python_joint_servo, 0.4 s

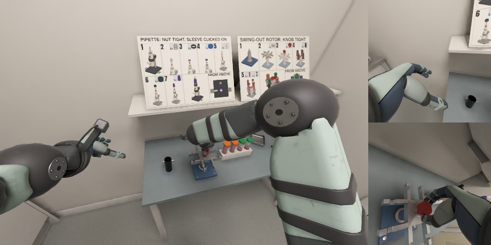R joints 145 1 24 108 48 -13 41, 525 -206 147, 0 0 -100, 69 -72 0, 25, tips 3 20 103, 21 57 105, 6 59 105, -8 34 51. L joints 161 38 73 135 78 -7 61, 427 134 341, 43 -48 -77, -74 -67 1, 72, tips 12 3 105, 20 -81 105, 5 -81 105, -8 -34 56. Torso joints 640. Base. Head -12 35. Camera 141 -17 610, 80 -17 -58, -21 -98 0
right.servo_j([2.536, 0.018, 0.421, 1.885, 0.844, -0.226, 0.712])
right.gripper.move(0.025)
right.move_thumb(0.003, 0.020, 0.103)
right.move_index(0.021, 0.057, 0.105)
right.move_middle(0.006, 0.059, 0.105)
right.move_ring(-0.008, 0.034, 0.051)
left.servo_j([2.812, 0.669, 1.275, 2.355, 1.355, -0.126, 1.059])
left.gripper.move(0.072)
left.move_thumb(0.012, 0.003, 0.105)
left.move_index(0.020, -0.081, 0.105)
left.move_middle(0.005, -0.081, 0.105)
left.move_ring(-0.008, -0.034, 0.056)
torso.move(0.640)
base.move(0.000, 0.000, 0.000)
head.move(-0.209, 0.612)

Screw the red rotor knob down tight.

right.servo_j([2.522, -0.005, 0.427, 1.856, 0.878, -0.274, 0.766])
right.gripper.move(0.010)
right.move_thumb(0.023, 0.050, 0.091)
right.move_index(0.018, 0.043, 0.100)
right.move_middle(0.004, 0.043, 0.098)
right.move_ring(-0.008, 0.034, 0.049)
left.servo_j([2.813, 0.670, 1.276, 2.356, 1.355, -0.126, 1.059])
head.move(-0.211, 0.614)
